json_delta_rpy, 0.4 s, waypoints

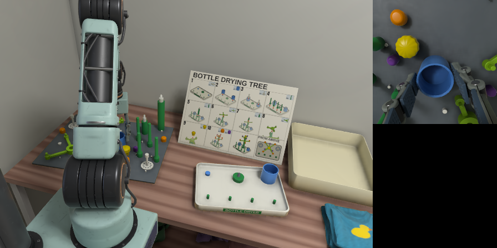R 479 200 53, 0 0 -100, -41 91 0, 57. Base. Camera -325 -262 747, 80 19 -57, 27 -96 5

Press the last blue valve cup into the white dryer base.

{"arm": {"position": {"x": -0.2, "y": -0.9, "z": 0.0}, "grip": 0.31}, "base": {"forward": -0.1, "left": -0.2, "turn_left": 0.0}}
